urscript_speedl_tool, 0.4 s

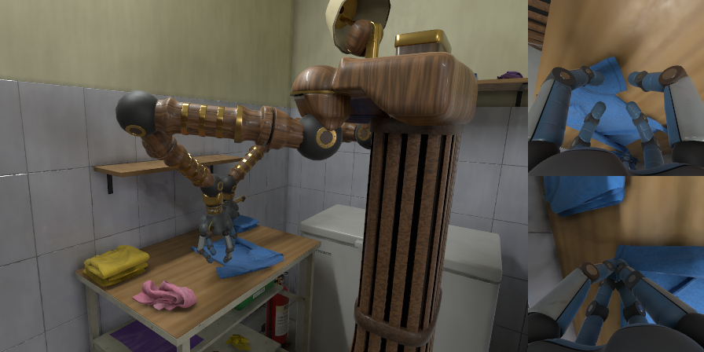R -187 527 1469, -12 88 46, -3 46 -89, 2, tips 0 -11 182, 9 0 183, -1 10 184, -9 -1 183. L -159 508 1118, 8 99 12, -72 14 -67, 60, tips 0 40 179, 40 0 179, 0 -40 179, -40 0 179. Base. Camera 592, 0 17 98, 100 -3 0

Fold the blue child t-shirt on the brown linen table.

speedl(in_tool([-0.028, 0.039, 0.017, 0.11, 0.06, -0.20]), a=5) # right
rq_move(255) # right
set_thumb([0.000, 0.000, 0.000]) # right
set_index([0.000, 0.000, 0.000]) # right
set_middle([0.000, 0.000, 0.000]) # right
set_ring([0.000, 0.000, 0.000]) # right
speedl(in_tool([0.000, 0.000, 0.000, 0.00, 0.00, 0.00]), a=5) # left
rq_move(177) # left
set_thumb([0.000, 0.000, 0.000]) # left
set_index([0.000, 0.000, 0.000]) # left
set_middle([0.000, 0.000, 0.000]) # left
set_ring([0.000, 0.000, 0.000]) # left
set_base([0.000, 0.000, 0.000])
